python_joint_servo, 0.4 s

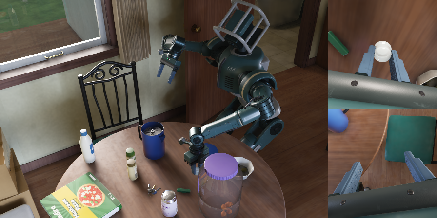R joints 88 45 -58 127 -101 99 56, 424 -128 245, 50 19 -84, 36 -93 1, 80. L joints -50 125 29 93 -68 65 -53, 464 405 58, -1 1 -100, -96 -28 0, 28. Torso joints 259. Base. Camera 956 1509 1317, -24 -76 -60, -94 34 -5
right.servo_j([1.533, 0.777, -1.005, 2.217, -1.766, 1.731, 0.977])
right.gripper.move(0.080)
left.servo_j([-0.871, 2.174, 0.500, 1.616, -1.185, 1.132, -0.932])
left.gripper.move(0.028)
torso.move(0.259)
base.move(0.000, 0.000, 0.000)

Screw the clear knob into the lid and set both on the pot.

left.servo_j([-0.766, 2.261, 0.401, 1.770, -1.133, 1.056, -0.111])
left.gripper.move(0.000)
